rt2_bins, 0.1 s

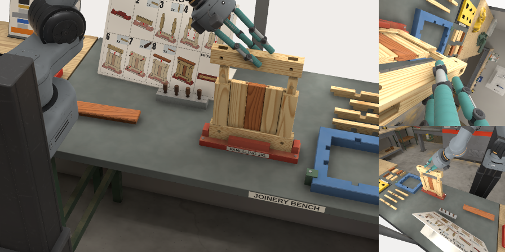R 426 -465 1112, 0 -77 -63, 87 -31 38, 37. Base. Camera -828 -593 1914, 74 18 -64, 26 -97 3

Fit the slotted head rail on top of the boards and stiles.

0 127 127 127 128 128 128 191 128 128 128
